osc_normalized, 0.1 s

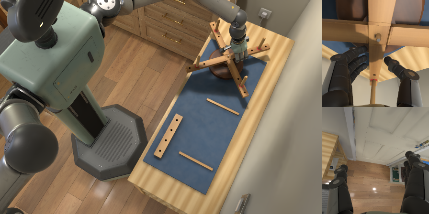R 446 -490 455, 74 -11 -67, 17 -92 34, 126, tips 0 -75 145, 23 74 147, 0 74 147, -23 74 147. L 534 650 95, 18 18 -97, -74 68 -2, 38, tips 0 29 145, 23 -27 147, 0 -26 147, -23 -26 147. Base. Camera 614 -245 1417, -19 30 -93, 86 51 -1

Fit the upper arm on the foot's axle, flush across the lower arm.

[0.000, 0.000, 0.000, 0.000, 0.000, 0.000, -1.00, 0.000, 0.000, 0.000, 0.000, 0.000, 0.000, 0.000, 0.000, 0.000, 0.000, 0.000, 0.000, -0.021, -0.023, 0.101, 0.000, 0.000, 0.000, 0.05, 0.000, 0.017, 0.004, 0.000, -0.023, 0.000, 0.000, -0.021, 0.000, 0.000, -0.021, 0.000, 0.000, 0.000, 0.000]
